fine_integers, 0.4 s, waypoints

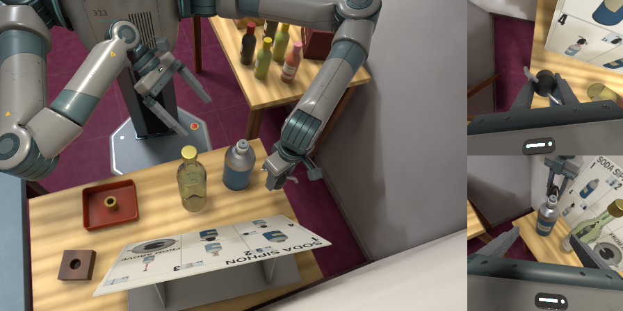R 403 145 242, 48 56 -68, 79 -61 5, 128. L 598 347 136, 1 0 -100, 41 -91 0, 49. Base. Camera 905 79 922, -46 18 -87, 24 97 8
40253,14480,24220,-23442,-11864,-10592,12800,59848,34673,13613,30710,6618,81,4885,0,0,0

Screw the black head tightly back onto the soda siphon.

42804,19241,15981,-23274,-8347,-13488,12800,59346,34004,24353,27575,14985,26,3887,-5,0,6
